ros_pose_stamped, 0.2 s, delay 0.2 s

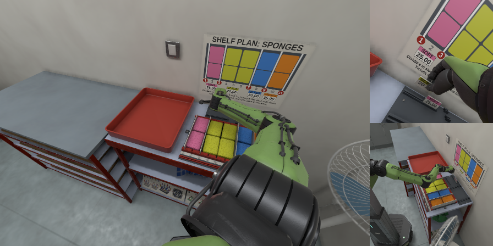R 435 -739 99, 18 -45 -88, 34 -81 48, 0, tips 15 40 124, 24 54 125, 6 53 125, -10 43 56. Base. Head -49 46. Camera 109 -62 641, 46 -52 -72, -75 -66 0
pose: {position: {x: 0.4354, y: -0.7394, z: 0.0992}, orientation: {x: 0.949, y: 0.192, z: 0.045, w: 0.245}}
gripper: {position: 0.0000}
thumb: {thumb_x: 0.0148, thumb_y: 0.0402, thumb_z: 0.1238}
index: {index_x: 0.0235, index_y: 0.0538, index_z: 0.1250}
middle: {middle_x: 0.0058, middle_y: 0.0532, middle_z: 0.1250}
ring: {ring_x: -0.0100, ring_y: 0.0426, ring_z: 0.0561}
base: {forward: 0.0000, left: 0.0000, turn_left: 0.000}
head: {pan: -0.850, tilt: 0.798}

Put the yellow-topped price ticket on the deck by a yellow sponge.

pose: {position: {x: 0.4329, y: -0.7389, z: 0.1011}, orientation: {x: 0.949, y: 0.192, z: 0.048, w: 0.245}}
gripper: {position: 0.0003}
thumb: {thumb_x: 0.0159, thumb_y: 0.0523, thumb_z: 0.1196}
index: {index_x: 0.0223, index_y: 0.0481, index_z: 0.1226}
middle: {middle_x: 0.0054, middle_y: 0.0465, middle_z: 0.1216}
ring: {ring_x: -0.0100, ring_y: 0.0426, ring_z: 0.0560}
base: {forward: -0.0951, left: -0.0033, turn_left: 0.073}
